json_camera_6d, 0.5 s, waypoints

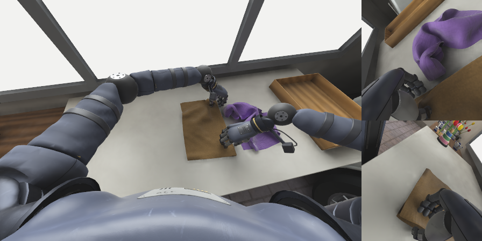R 225 108 539, 1 53 85, -99 12 -6, 30, tips 15 24 124, 21 70 125, 4 70 125, -12 70 122, -27 72 110. L 193 -86 660, -1 53 85, -99 13 -10, 30, tips 15 -24 124, 21 -69 126, 4 -70 125, -13 -70 122, -28 -72 110. Base. Head 3 58. Camera 534, 0 -53 -85
{"right": {"position": [0.225, 0.108, 0.539], "rotation": [0.131, 0.841, -0.526, -0.991, 0.118, -0.059], "gripper": 0.030, "thumb": [0.015, 0.024, 0.124], "index": [0.021, 0.070, 0.125], "middle": [0.004, 0.070, 0.125], "ring": [-0.012, 0.070, 0.122], "little": [-0.027, 0.072, 0.110]}, "left": {"position": [0.193, -0.086, 0.660], "rotation": [0.159, 0.839, -0.520, -0.987, 0.128, -0.095], "gripper": 0.030, "thumb": [0.015, -0.024, 0.124], "index": [0.021, -0.069, 0.126], "middle": [0.004, -0.070, 0.125], "ring": [-0.013, -0.070, 0.122], "little": [-0.028, -0.072, 0.110]}, "base": [0.000, 0.000, 0.000], "head": [0.059, 1.013]}

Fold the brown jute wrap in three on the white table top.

{"right": {"position": [0.240, 0.083, 0.503], "rotation": [0.131, 0.841, -0.525, -0.991, 0.118, -0.059], "gripper": 0.031, "thumb": [0.015, 0.024, 0.125], "index": [0.021, 0.070, 0.125], "middle": [0.004, 0.070, 0.125], "ring": [-0.013, 0.070, 0.122], "little": [-0.027, 0.072, 0.110]}, "left": {"position": [0.209, -0.111, 0.624], "rotation": [0.159, 0.840, -0.519, -0.987, 0.128, -0.095], "gripper": 0.030, "thumb": [0.015, -0.024, 0.124], "index": [0.021, -0.069, 0.126], "middle": [0.004, -0.070, 0.125], "ring": [-0.013, -0.069, 0.122], "little": [-0.027, -0.072, 0.110]}, "base": [0.000, 0.000, 0.000], "head": [0.058, 1.013]}
